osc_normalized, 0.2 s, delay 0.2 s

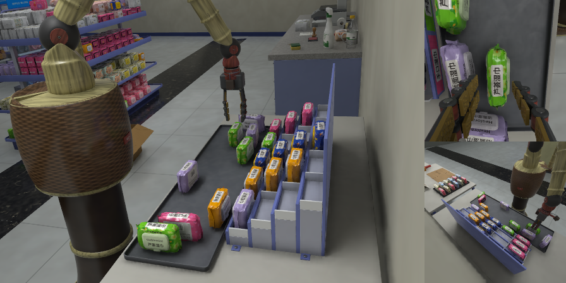R 559 293 126, 0 0 -100, -99 11 0, 52. Base. Camera 780 -1194 678, -20 89 -40, 98 17 -10

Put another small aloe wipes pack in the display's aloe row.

[0.003, 0.000, -0.002, -0.003, -0.004, 0.001, 0.21, 0.000, 0.000, 0.000]
